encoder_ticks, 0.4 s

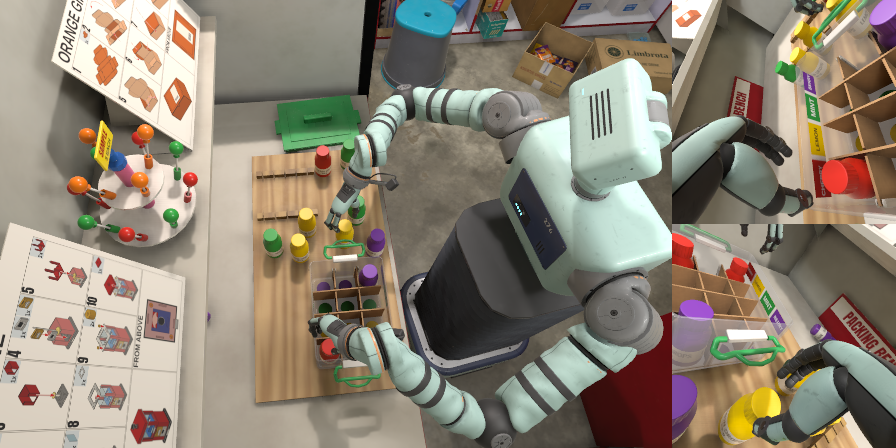R joints 37 53 -22 124 84 -94 60, 461 -174 138, -6 14 -99, 90 43 0, 47, tips 13 10 105, 18 69 105, 3 69 106. L joints 57 32 -23 97 83 -100 8, 579 108 177, 26 13 -96, -46 89 0, 39, tips 12 -13 105, 18 -65 106, 4 -65 105. Torso joints 236. Base. Camera 617 286 1109, -12 -42 -90, -97 25 1
2466,2647,1800,3459,3007,980,2729,47,13,10,105,18,69,105,3,69,106,2692,2415,1786,3148,2988,913,2144,39,12,-13,105,18,-65,106,4,-65,105,236,0,0,2048

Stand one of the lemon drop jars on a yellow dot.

2468,2648,1799,3459,3009,978,2732,47,13,9,105,18,69,105,3,69,106,2838,2390,1804,2881,3210,844,2107,40,13,-12,105,18,-65,106,4,-66,105,236,0,0,2048
